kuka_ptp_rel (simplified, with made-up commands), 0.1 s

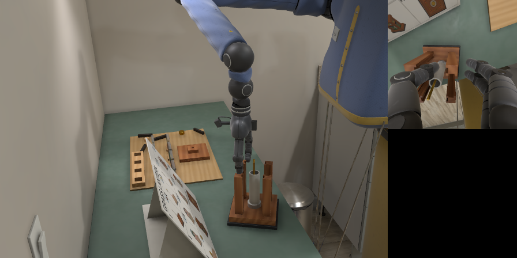R joints 99 7 -113 122 -67 -3 -48, 505 99 171, 0 0 -100, -32 -95 0, 60, tips 0 -42 177, 15 40 178, -15 41 178. Torso joints 877. Base. Camera 707 1293 850, -4 -91 -41, -100 7 -6

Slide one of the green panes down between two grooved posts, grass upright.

PTP_REL {A1 0.90, A2 0.91, A3 0.59, A4 0.43, A5 -0.31, A6 1.02, A7 -0.38}
GRIP(60.0)
